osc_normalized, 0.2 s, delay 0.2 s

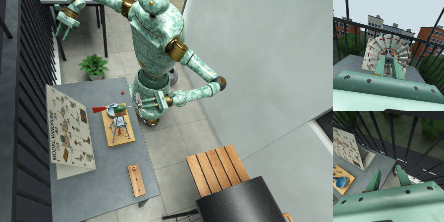R 598 -233 318, 69 18 -70, 25 -97 0, 43. L 515 389 307, 90 -43 0, -43 -90 0, 20. Base. Camera 929 761 1144, -49 -27 -83, -71 68 20

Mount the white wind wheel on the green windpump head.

[0.000, 0.000, 0.000, 0.000, 0.000, 0.000, 0.21, 0.034, -0.020, -0.001, 0.000, 0.000, 0.000, 0.99, 0.000, 0.000, 0.000]
